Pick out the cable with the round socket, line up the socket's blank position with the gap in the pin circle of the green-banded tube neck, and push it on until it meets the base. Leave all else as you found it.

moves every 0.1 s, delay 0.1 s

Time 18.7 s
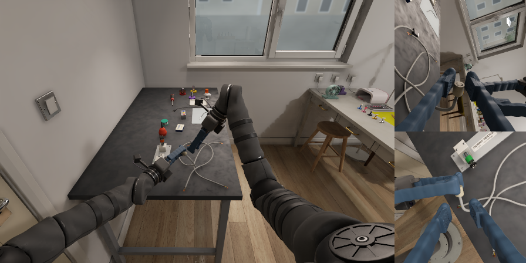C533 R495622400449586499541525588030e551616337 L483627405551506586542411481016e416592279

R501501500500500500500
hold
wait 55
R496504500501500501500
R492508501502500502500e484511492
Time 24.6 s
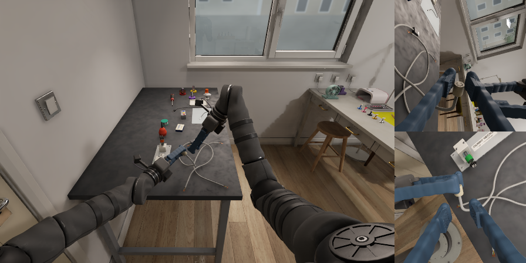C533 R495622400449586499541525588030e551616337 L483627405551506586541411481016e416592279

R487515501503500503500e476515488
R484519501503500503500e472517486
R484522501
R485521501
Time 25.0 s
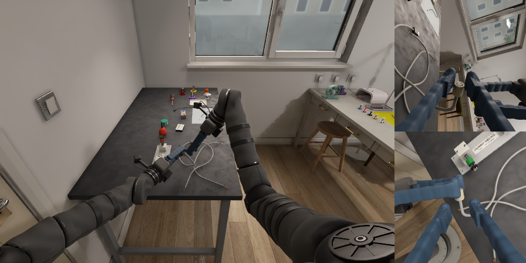C533 R491626400446584501540524589030e543621333 L483627405551506586541411481016e416592279

R487517501
R490512501
R493506501
R495502502
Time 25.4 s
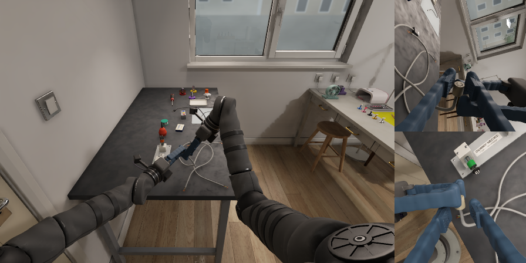C533 R487631400446584502540524589030e539622331 L483627405551506586541411481016e416592279

hold
hold
hold
R500499500500500500470
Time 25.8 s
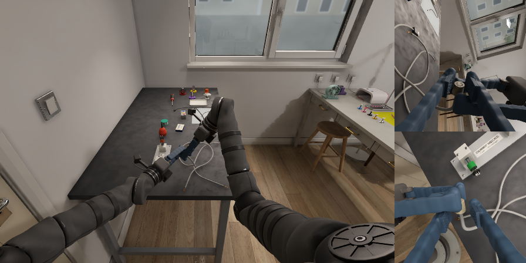C533 R486632401446584502540524589030e538622331 L483627405551506586541411481016e416592279

hold
hold
R500500500
hold
hold
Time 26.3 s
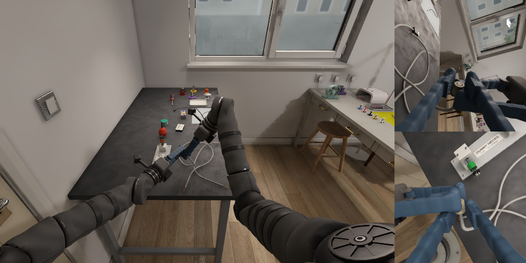C533 R486631401446584502540524589016e538622331 L483627405551506586541411481016e416592279

hold
hold
L500500500500500500518
hold
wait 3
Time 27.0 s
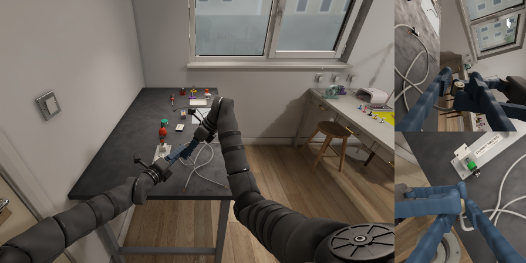C533 R486631401446584502540524589016e538622331 L483627405551506586541411481034e416592279

hold
L499500500
L497499499
L492497495
L485495488
R500500501501500499500 L475491482
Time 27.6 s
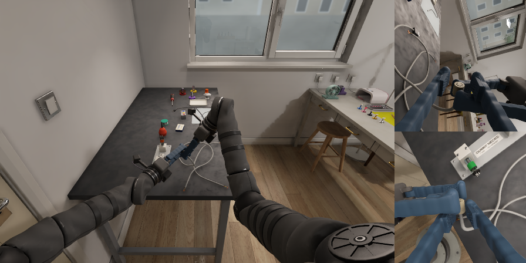C533 R486632401446584502540524589016e538622331 L482627405551506586541411481034e413592278

R500502501503500498500 L465486480
R500504503506499496500e492504496 L456480483
R500507505510499493500e489506492 L448473490
R500509508513498490500e487508490 L443469496
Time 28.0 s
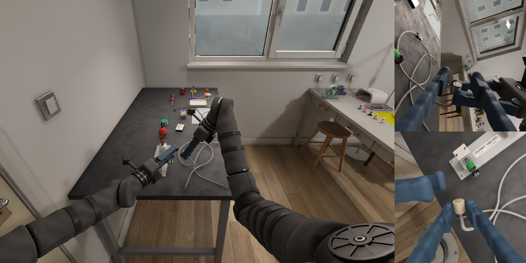C533 R486632401448585505540519590016e536623330 L471622399550506586541411482034e400590273

R500512509517498487500e488510487 L440467500
R500513510519498486500 L439466502
R500513511521497485500 L440466503
R499513511521497485500 L447470503
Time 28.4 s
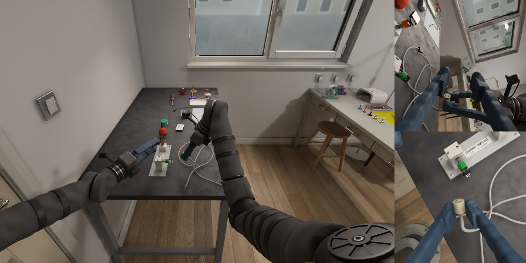C533 R486636404459589519539498592016e533627326 L453612399551505586541411481034e391576270

R499513512521497485500 L458477502
R499513512521498485500 L472485501
R500513512521498485500
R499512511522498485500 L493496500
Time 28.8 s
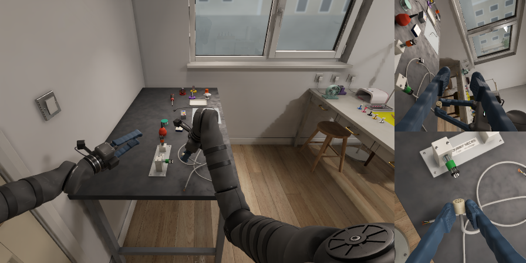C533 R486640408472588538534472590016e529631319 L440605400551506586541411481034e388568269

R499512511522497485500
R499512511522497485500 L499499500
R499512511522497485500
R499512511521498485500
